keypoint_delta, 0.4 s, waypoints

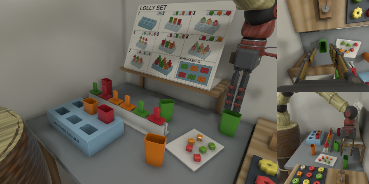R 332 260 491, 0 100 -1, -70 -1 -72, 52. Camera 394, 0 42 91, 100 -1 0

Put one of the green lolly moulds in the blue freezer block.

R497545501502500501501501502
